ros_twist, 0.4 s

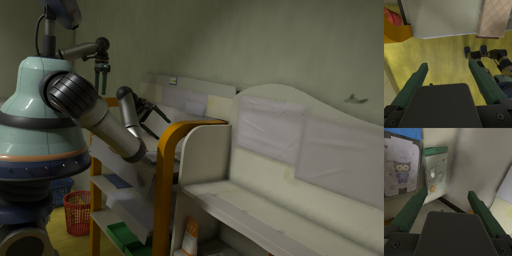R 514 37 1071, 78 -11 -61, 62 8 78, 80. L 370 405 1186, 0 0 -100, 0 -100 0, 80. Camera -192 -1009 1321, 63 75 -18, 78 -62 11

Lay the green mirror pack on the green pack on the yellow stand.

finished: true
